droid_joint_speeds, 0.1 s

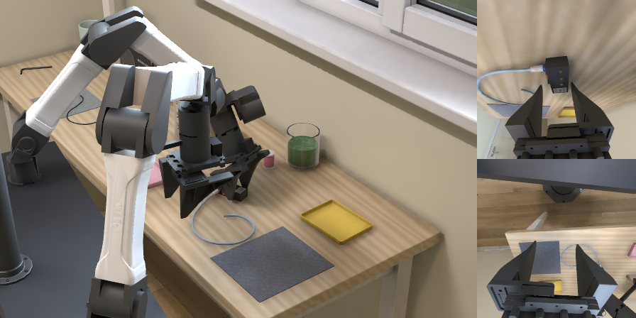R joints 45 22 89 70 90 46, 272 -42 171, -1 -1 -100, 1 100 -1, 75. L joints 16 42 93 27 71 -45, 497 150 22, 20 -40 -89, 89 45 0, 54. Camera -184 -1215 1008, 39 77 -51, 89 -45 -1

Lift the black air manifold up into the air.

[0.00, 0.00, 0.00, 0.00, 0.00, 0.00, 0.00, 0.00, 0.05, 0.00, -0.05, 0.00, 0.00, 0.28]
